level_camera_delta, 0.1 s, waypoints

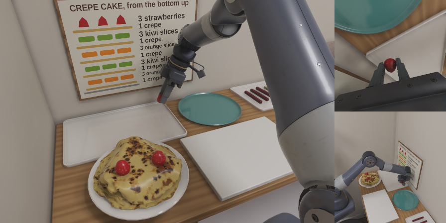R -19 373 685, -41 91 -7, 16 0 -99, 30. Base. Camera 437, 0 53 85, 100 1 0

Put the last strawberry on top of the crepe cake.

R482473417500500500499 B500500500
